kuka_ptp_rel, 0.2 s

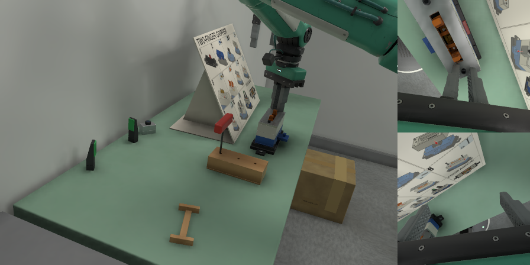R joints 95 27 -83 83 -86 100 -124, 658 -126 1029, -1 0 -100, 0 -100 0, 110. L joints 108 21 -115 114 99 -66 162, 476 37 894, 0 0 -100, 96 -26 0, 14. Torso joints 580. Camera 27 927 1217, 58 -71 -41, -74 -67 12

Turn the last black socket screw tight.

L: PTP_REL {A1 -0.46, A2 0.20, A3 0.55, A4 -0.09, A5 -0.17, A6 -0.57, A7 -6.83}
L: GRIP(0.1)
